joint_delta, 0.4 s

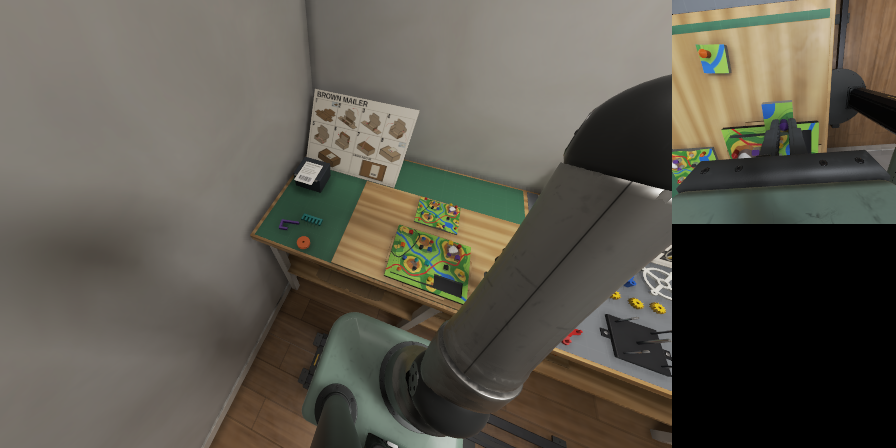R joints -7 24 -38 132 29 31 36, 366 -168 99, 0 0 -100, -100 0 0, 12. Torso joints 526. Base. Camera -3 176 724, 51 20 -84, 37 -93 0

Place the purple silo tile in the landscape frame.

R315442483615498434644488
